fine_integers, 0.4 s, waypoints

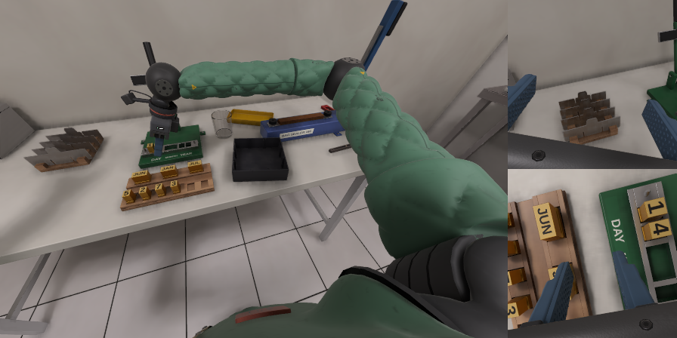R 652 124 93, 2 41 -91, 100 -5 0, 42. L 601 510 308, 94 -28 -18, -32 -90 -30, 110. Base. Camera 138 -23 429, 67 -23 -70, -32 -95 0
65161,12362,9280,-20396,-19473,-4395,4210,60062,51010,30813,-22947,7062,-20011,11000,0,0,0

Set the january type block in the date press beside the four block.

60081,11140,7760,-20361,-19418,-4400,4210,60078,51041,30786,-22942,7061,-20011,11000,0,-1,-1
